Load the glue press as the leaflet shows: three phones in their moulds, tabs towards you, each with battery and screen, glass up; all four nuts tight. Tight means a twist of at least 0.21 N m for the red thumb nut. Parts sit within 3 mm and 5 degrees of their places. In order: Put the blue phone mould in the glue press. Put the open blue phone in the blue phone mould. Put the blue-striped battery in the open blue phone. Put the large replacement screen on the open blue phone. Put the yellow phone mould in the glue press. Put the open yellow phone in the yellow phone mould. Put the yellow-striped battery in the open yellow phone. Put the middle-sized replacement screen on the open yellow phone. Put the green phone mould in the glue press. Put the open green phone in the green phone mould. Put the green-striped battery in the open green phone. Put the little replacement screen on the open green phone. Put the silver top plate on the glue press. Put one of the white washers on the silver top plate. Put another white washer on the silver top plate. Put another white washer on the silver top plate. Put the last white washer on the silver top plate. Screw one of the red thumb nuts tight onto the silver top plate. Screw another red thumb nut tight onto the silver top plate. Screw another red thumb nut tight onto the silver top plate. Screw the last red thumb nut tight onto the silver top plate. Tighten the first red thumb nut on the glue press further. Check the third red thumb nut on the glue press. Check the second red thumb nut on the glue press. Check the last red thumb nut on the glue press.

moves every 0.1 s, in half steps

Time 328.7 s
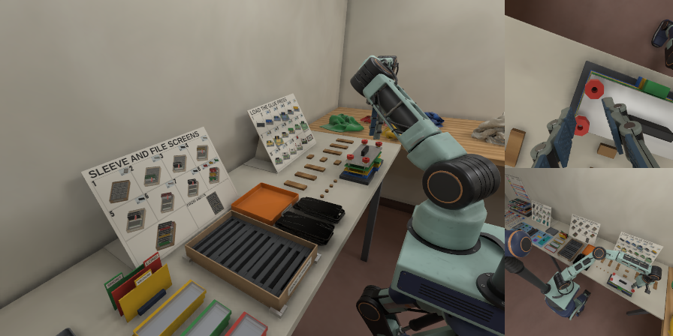C527 R628599530500600500500500400038e583530455

R534514476500492500500
R519518485
R506512495499498498500
hold
hold
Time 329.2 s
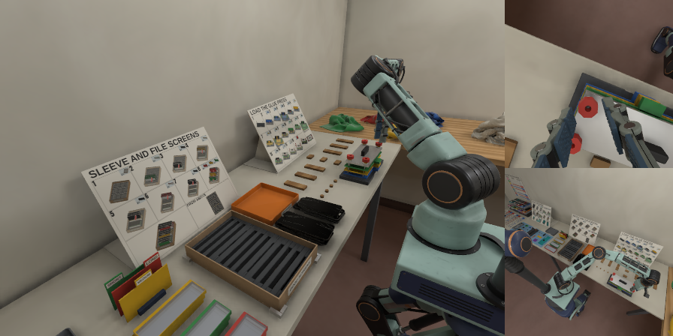C527 R632602528500600500503500400038e583529454

hold
R500508500498512501500
R500516500498524501500
R501520502500532500500
R501520502500534500500
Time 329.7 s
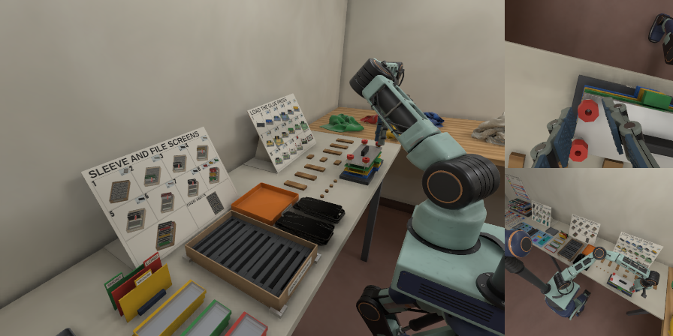C527 R632605528500600500484500401038e583531455

R500516500500528500500
R501512502500520500500
R500506500
R500502500500502500482
hold
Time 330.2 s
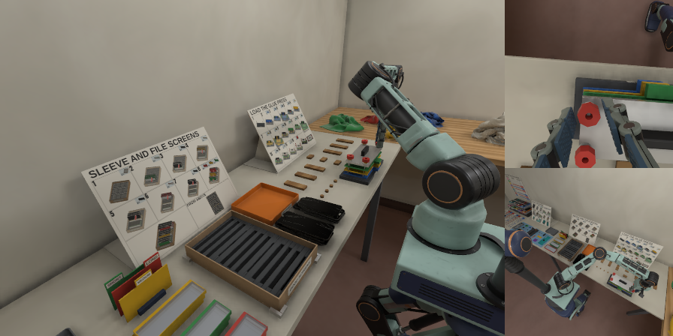C527 R632607528500600500472500404034e582533456

hold
hold
hold
hold
R502500499500504500493
R502500499500528500504e492510503
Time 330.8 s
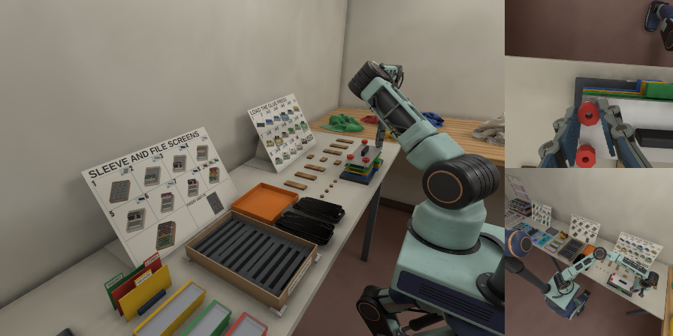C527 R632607528500600500469500405025e582532456

R502500499500552500500
R500500500500552500500
R500500500500540500500
R500500500500536500500
R500500500500532500500
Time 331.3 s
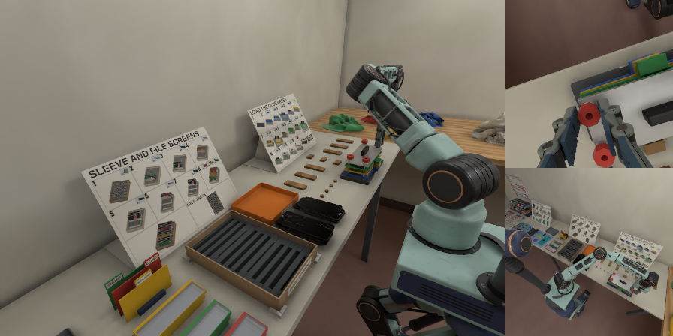C527 R632607528500600500434500425027e581535457

R500500500500520500500
R500500500500508500490
R500500500500504500500
hold
hold
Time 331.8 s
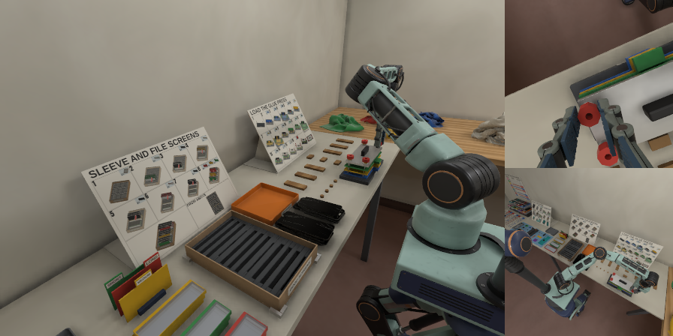C527 R632607528500600500430500428026e580535457

hold
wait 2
R500500500500502500514
R500500500500502500511
hold
hold
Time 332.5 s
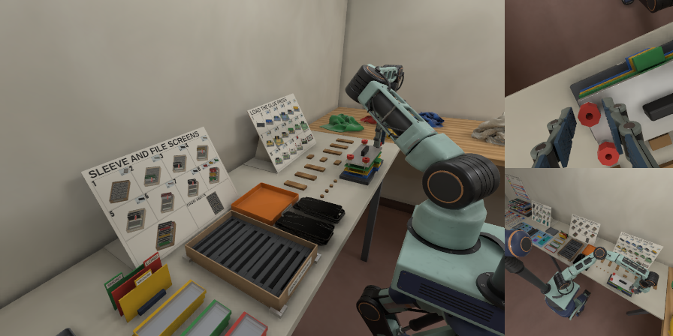C527 R632607528500600500430500429037e580535457

hold
hold
R500480500
R500458500e505490496
R502428499e512482493
R504410499500500500540e520472490
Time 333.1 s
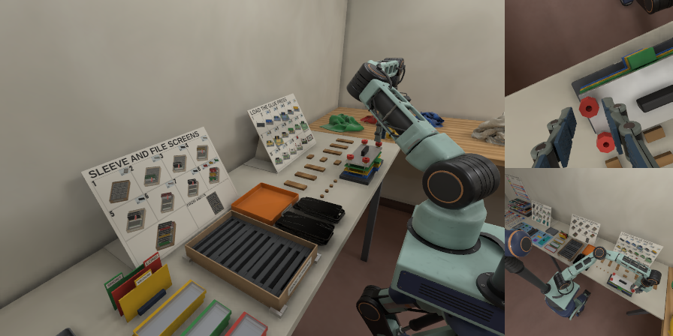C527 R632601528500600500430500429037e581533456

R511404494500500500540e527468489
R514410492500500500540e528470491
R511434491500500500534
R509458493
R505480496
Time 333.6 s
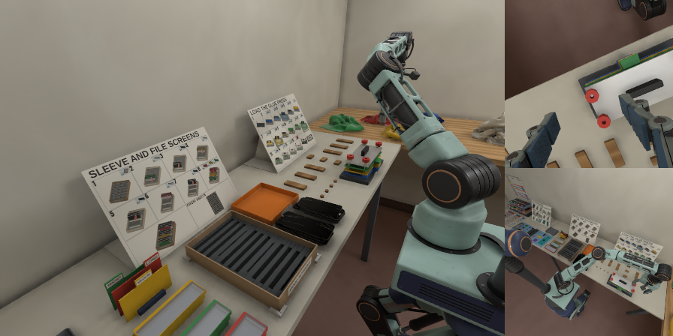C527 R635578526500600500429500429080e587526453

R502496499
hold
hold
hold
hold
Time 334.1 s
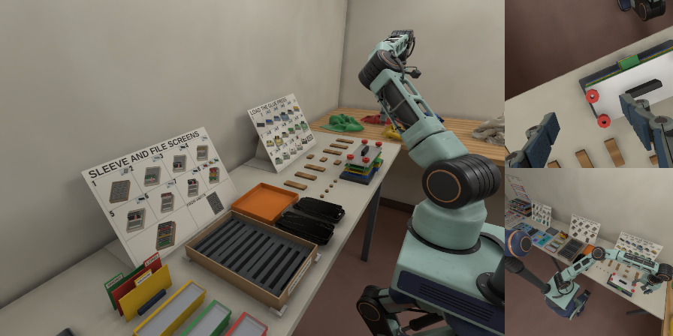C527 R635577526500600500429500429080e588525453

hold
hold
hold
hold
hold
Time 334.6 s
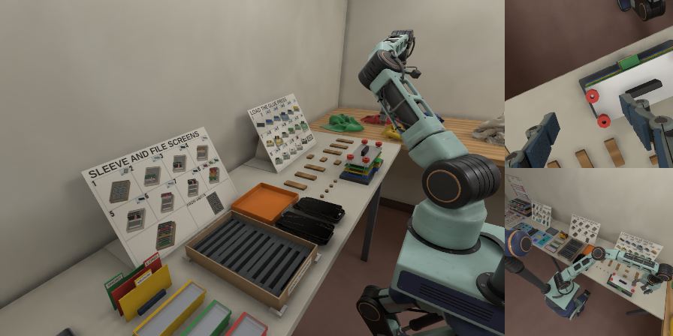C527 R635577526500600500429500429080e588525453

done
